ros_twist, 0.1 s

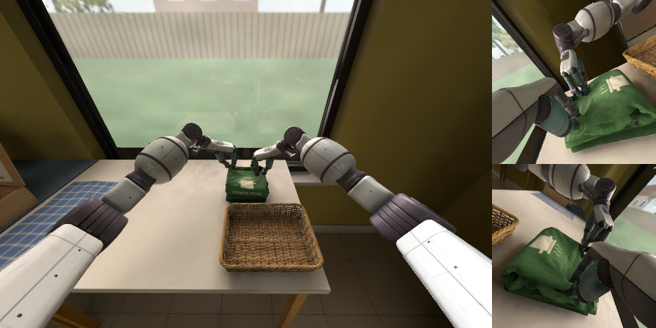R 889 -68 68, 3 15 -99, 19 97 15, 0, tips 19 44 154, 25 64 155, 7 64 155. L 912 72 94, 6 -26 -96, -24 94 -26, 0, tips 19 -49 153, 33 -64 155, 6 -58 152. Base. Head 0 35. Camera 232 0 583, 82 0 -57, 0 -100 0

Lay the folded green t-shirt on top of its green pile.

right_twist: {linear: {x: 0.000, y: 0.000, z: 0.000}, angular: {x: 0.00, y: 0.00, z: 0.00}}
right_gripper: {position: 0.000}
right_thumb: {thumb_x: 0.000, thumb_y: 0.000, thumb_z: 0.000}
right_index: {index_x: 0.000, index_y: 0.000, index_z: 0.000}
right_middle: {middle_x: 0.000, middle_y: 0.000, middle_z: 0.000}
left_twist: {linear: {x: 0.000, y: 0.000, z: 0.000}, angular: {x: 0.00, y: 0.00, z: 0.00}}
left_gripper: {position: 0.000}
left_thumb: {thumb_x: 0.000, thumb_y: 0.000, thumb_z: 0.000}
left_index: {index_x: 0.000, index_y: 0.000, index_z: 0.000}
left_middle: {middle_x: 0.000, middle_y: 0.000, middle_z: 0.000}
cmd_vel: {linear: {x: 0.000, y: 0.000}, angular: {z: 0.00}}
head: {pan: 0.00, tilt: 0.00}
